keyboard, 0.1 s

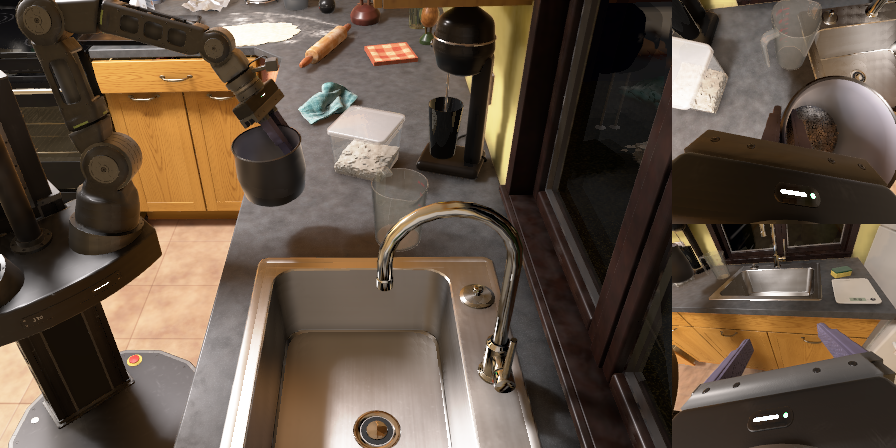R -583 681 493, 87 46 17, 24 -10 -96, 110. L -121 660 1153, 52 84 -18, -43 8 -90, 13. Camera 1758, -2 60 80, 100 4 0

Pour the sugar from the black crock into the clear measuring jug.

L> d17 r18 s2 i3 e2 l2 x13
